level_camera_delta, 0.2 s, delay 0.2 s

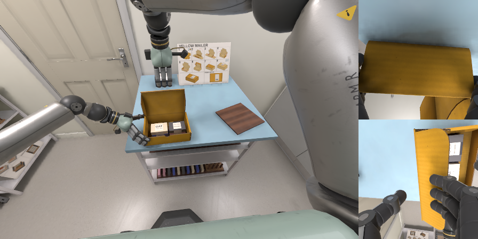R -67 276 494, -2 98 18, 13 18 -98, 36, tips 0 -27 145, 23 26 147, 0 26 147, -23 26 147. L -169 500 400, 78 62 12, -14 0 99, 126, tips 0 86 138, 23 -83 141, 0 -87 138, -23 -84 140. Base. Head -6 47. Camera 549, 0 73 68, 100 0 0

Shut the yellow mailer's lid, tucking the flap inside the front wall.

R500504498499500501501t500500500i500500500m500500500r500500500 L501501499500500500500t500496503i500504502m500502502r500504502 B500500500
